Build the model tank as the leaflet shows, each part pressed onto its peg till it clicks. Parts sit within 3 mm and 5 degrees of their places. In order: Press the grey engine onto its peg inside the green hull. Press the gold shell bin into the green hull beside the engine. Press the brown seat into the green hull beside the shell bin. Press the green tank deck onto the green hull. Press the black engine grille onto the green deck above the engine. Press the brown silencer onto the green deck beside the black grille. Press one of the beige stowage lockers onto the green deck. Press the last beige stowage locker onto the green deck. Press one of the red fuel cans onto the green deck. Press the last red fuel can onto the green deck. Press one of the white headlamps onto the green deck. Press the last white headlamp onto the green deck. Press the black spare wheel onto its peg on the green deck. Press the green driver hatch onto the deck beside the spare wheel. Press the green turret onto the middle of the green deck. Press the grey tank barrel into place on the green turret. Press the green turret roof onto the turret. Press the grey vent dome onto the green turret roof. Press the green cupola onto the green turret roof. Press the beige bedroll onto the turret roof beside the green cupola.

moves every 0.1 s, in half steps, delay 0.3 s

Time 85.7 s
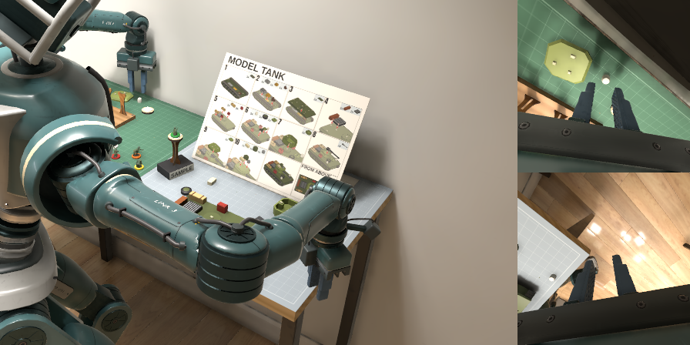C533 R536701455500600500540500408026e496629393 L415711674500600500599500488026e367637619

R499500502
hold
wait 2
L502504504500504500500
L504508505500506500500
L504516505500506500500
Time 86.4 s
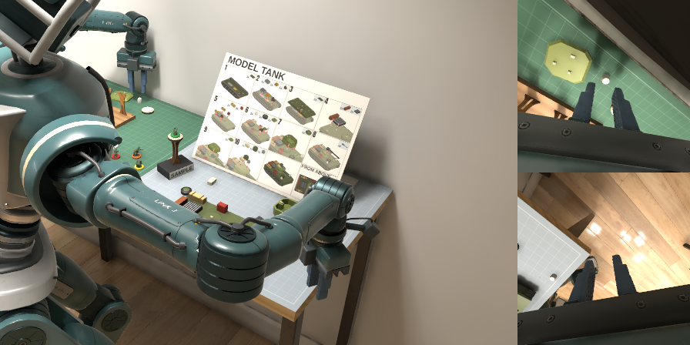C533 R536701455500600500540500409026e497629393 L415711674500600500599500487026e367637619

L502524504
L502532501500502500500
L500536500
L500526500
L500512500500500500482
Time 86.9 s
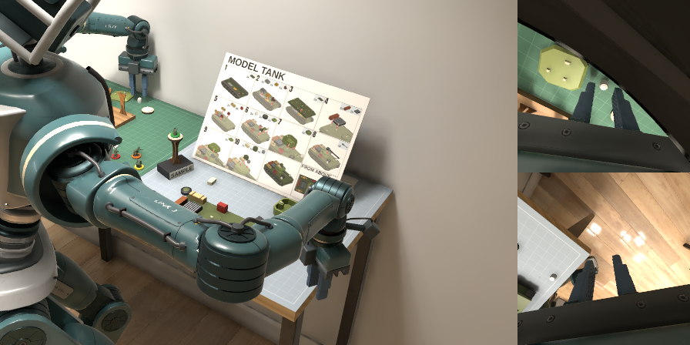C533 R536701455500600500540500409026e497629393 L416717675500600500599500483026e370639620

hold
hold
hold
L504482493
L511464483500500500495
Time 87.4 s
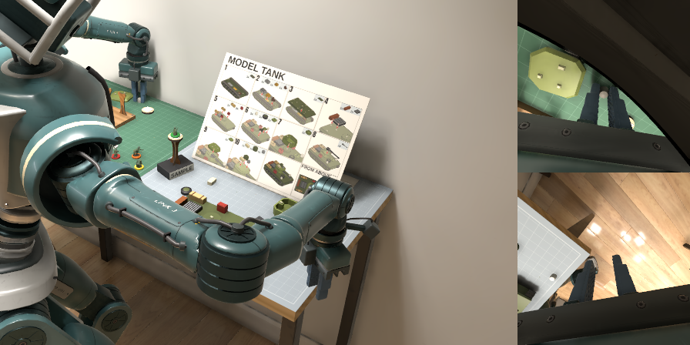C533 R536701455500600500540500409026e497629393 L416720675500600500599500483013e372640620

L525456457
L540458428
L549462410500498500500
L553466401
L556466396497498501500
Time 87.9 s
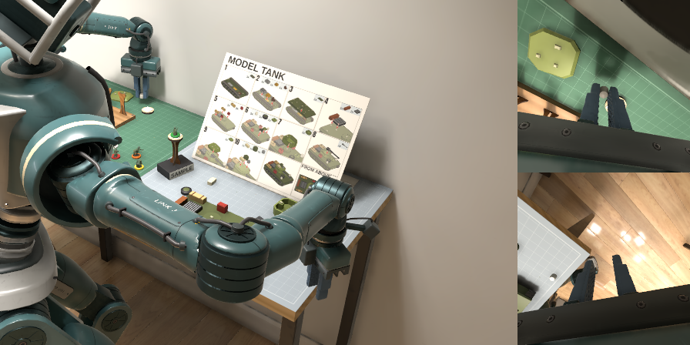C533 R536701455500600500540500409026e497629393 L421711665500600500599500483013e366637619

Re498500499 L557466397e511486502
L557468397
L557466397
L556466398498498499500
L557466397
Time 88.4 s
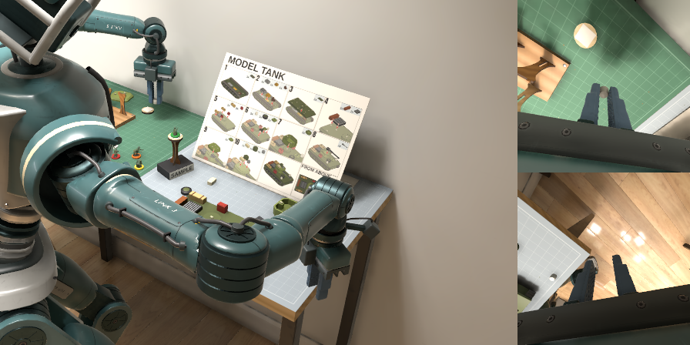C533 R536701455500600500540500409026e497629393 L437702637500600500599500485013e365634619

L557468397500498500500
L555468397499498502500e569478503
L556466398
L556466398498498499500
L557470397
